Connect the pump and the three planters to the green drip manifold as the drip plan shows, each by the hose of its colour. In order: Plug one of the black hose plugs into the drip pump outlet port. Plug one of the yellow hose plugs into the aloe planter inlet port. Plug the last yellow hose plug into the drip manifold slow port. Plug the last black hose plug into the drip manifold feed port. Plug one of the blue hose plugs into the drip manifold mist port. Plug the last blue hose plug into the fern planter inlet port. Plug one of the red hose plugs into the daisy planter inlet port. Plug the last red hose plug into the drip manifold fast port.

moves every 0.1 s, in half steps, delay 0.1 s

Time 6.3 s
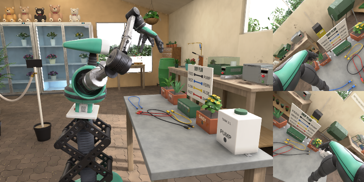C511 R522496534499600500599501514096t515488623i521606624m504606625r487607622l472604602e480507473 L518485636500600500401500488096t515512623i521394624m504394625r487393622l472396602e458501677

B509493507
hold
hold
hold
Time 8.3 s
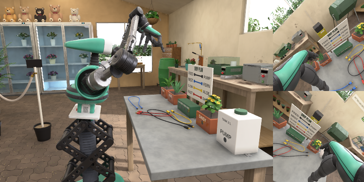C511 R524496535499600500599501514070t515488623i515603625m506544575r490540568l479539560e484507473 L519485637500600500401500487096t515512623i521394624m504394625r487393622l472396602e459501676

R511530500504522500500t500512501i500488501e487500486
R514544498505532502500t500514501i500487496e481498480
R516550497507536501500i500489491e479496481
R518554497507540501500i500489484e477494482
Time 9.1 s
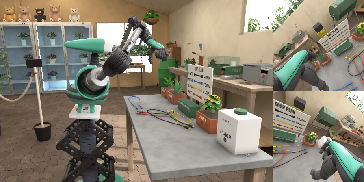C511 R531516534501600510594503467032t516511616i517572608m506544574r490540567l479539560e477505467 L519485637500600500401500487096t515512623i521394624m504394625r487393622l472396602e459501676

R519556498508540499500t501510490i501495500
R519556498508540499500t501509496
R519554498507540497500t501510499e509502505
R517554499506538498500t500502499i501495498m500500499r500500499l500500499e503492507
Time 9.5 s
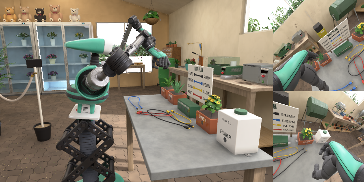C511 R535528534505599515581504441017t517523607i518567608m506544574r490540567l479539560e479507468 L519485637500600500401500487096t515512623i521394624m504394625r487393622l472396602e459501676

R517552499507538495500t500496500i500499500m500499500l500499500e507494510
R517554499507540495500t500501500l500499500e512498512
R517556499507540495500m500500501l500500501e511492515
R517556499507540495500t501504500e512492517
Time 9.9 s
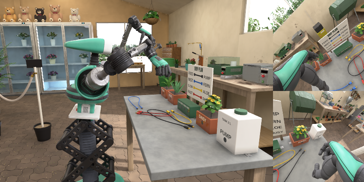C511 R539539534513598517561505421015t517525607i518566608m506543574r490540566l479539560e480505470 L519485637500600500401500487096t515512623i521394624m504394625r487393622l472396602e459501676

R517554499505538496500t501504498i501496498m500500499l500501499e518498521
R518556501505538496500t501502500i500501500m500500499l500500499e517492525
R518556501504538494500t500501500i499501500m500501500e516488528
R518554501506540493500i499502501m500500501l500500501e520496526
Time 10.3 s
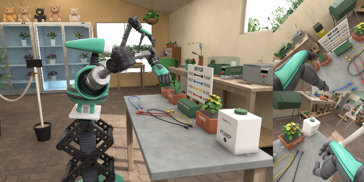C511 R544552533522596515534506406012t517528606i517566607m506544574r490540566l479539559e484504475 L519485637500600500401500487096t515512623i521394624m504394625r487393622l472396602e459501676

R515554500504540494500e527508528
R517554499503540492500e528508529
R518556501503540492500
R518556501503538492500
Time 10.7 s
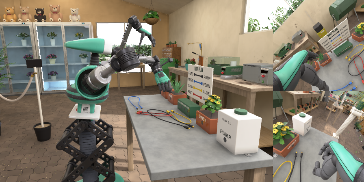C511 R547564533531595509506508400012t517528606i517567608m506543575r490540566l478539560e489505481 L519485637500600500401500487096t515512623i521394624m504394625r487393622l472396602e459501676

R516556502501538493500
R518556501501540493500
R518556501501540493500
R518554501501538493500
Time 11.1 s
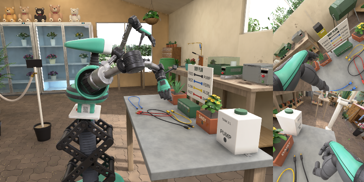C511 R551574533536593501481508402012t517528606i517567608m506543575r490540566l478539560e496510488 L519485637500600500401500487096t515512623i521394624m504394625r487393622l472396602e459501676

R518554501501538491500
R518556501501540491500
R520556502499540492500
R524554501499538494500
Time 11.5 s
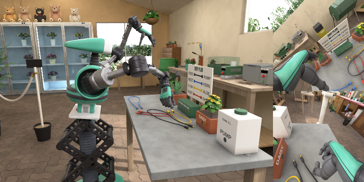C511 R556587533541590488452510413012t517528606i517567608m506543575r490540566l478539560e502517496 L519485637500600500401500487096t515512623i521394624m504394625r487393622l472396602e459501676

R527552502498538494500
R529550501497538493500
R531548502497538493500
R537546499497540493500
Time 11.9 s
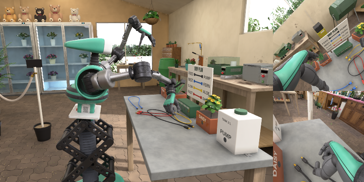C511 R562596532540588476433511427012t517528606i517567608m506543575r490540566l478539560e506525506 L519485637500600500401500487096t515512623i521394624m504394625r487393622l472396602e459501676

R539546501497538493500
R539540499496530495500
R534532498497520497500
R522518499499510498500
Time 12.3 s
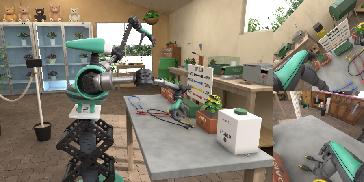C511 R570605532536586464418511445012t517528606i517567608m506543575r490540566l478539560e508536520 L519485637500600500401500487096t515512623i521394624m504394625r487393622l472396602e459501676

hold
hold
hold
hold
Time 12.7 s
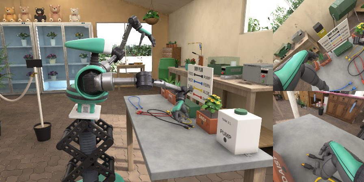C511 R570605532536586465418512445012t517528606i517567608m506543575r490540566l478539560e508538521 L519485636500600500401500487096t515512623i521394624m504394625r487393622l472396602e459501676

hold
R498514490
R495530483
R492540482
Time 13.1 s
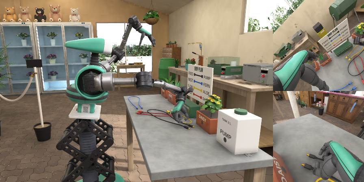C511 R570608530536586465418512445012t517528606i517567608m506543575r490540566l478539560e508539520 L519485637500600500401500487096t515512623i521394624m504394625r487393622l472396602e459501676

R494538487499498498500
R497532493
R499528498
R500522500
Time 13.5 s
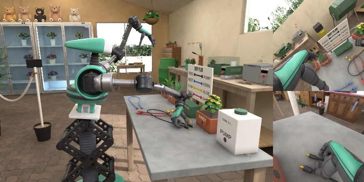C511 R569614528537586464418512444012t517527606i518566606m506543575r490540566l478539560e508542519 L519485637500600500401500487096t515512623i521394624m504394625r487393622l472396602e459501676

R501526502r500500501
hold
R503526501i499503503
hold
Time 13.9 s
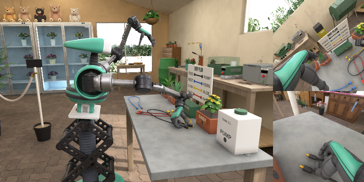C511 R569614528537586464418512444012t517527606i518565605m506543575r490539565l478539560e508542520 L518485637500600500401501487096t515512623i521394624m504394625r487393622l472396602e459501676

Rt500500501i498503504
R503524501r500501502
R503516501i498504505r500502502
R503510501t500503500i498501504r500501501
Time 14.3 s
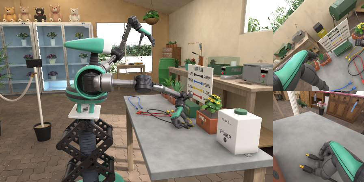C511 R569614528536586464418512444012t518527607i518565606m506543575r490540566l478539560e508542519 L518485637500600500401500487096t515512623i521394624m504394625r487393622l472396602e459501676

R503508501t500506499i499497502
Ri500497501
Ri500496501
Ri500496501
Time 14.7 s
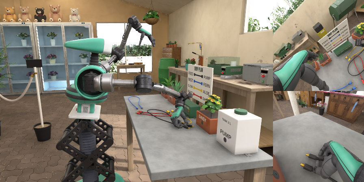C511 R569614528537586464418512444006t518532607i518562607m506543574r490540566l478539560e508542519 L519485637500600500401500487096t515512623i521394624m504394625r487393622l472396602e459501676

Rt500502500
Rt499503500i500496501
Rt499503500i500496501
Rt499504500i500496501
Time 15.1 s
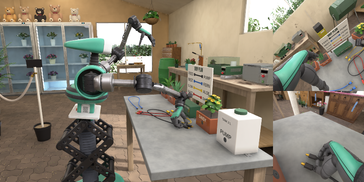C511 R569614528537586465418512444000t518534607i519556607m506543574r490540566l478539560e508542519 L519485637500600500401500487096t515512623i521394624m504394625r487393622l472396602e459501676

Ri501496501
Rt500503499i501496500
Rt500503497i500497498m500500499r500500499l501500499
R503508501500500500500t501513492i502489493m500500497r500500497l501500497
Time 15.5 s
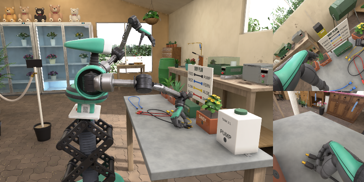C511 R569614528537586465418512444000t518535606i519554607m506543574r490540566l479539559e508542519 L519485637500600500401500487096t515512623i521394624m504394625r487393622l472396602e459501676

Rt503521486i504482487
Rt503523485i505481486m500500497r500500497l501500497
R500508500m500500497r500500497
R500506500m500500497r500500497l500500498
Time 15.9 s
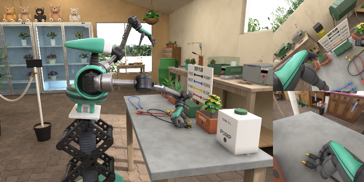C511 R569614528537586465418512444000t518536606i519553607m506543570r490540562l479539556e508542519 L519485637500600500401500487096t515512623i521394624m504394625r487393622l472396602e459501676

R501494502i505480486m500500497r500500497l500500498
R500480504m500500497r500500497l500500498
R498462505t503522485i505481486m500500497l500501498
R496456506t502518488i503484489m500500497r500501497l500501498
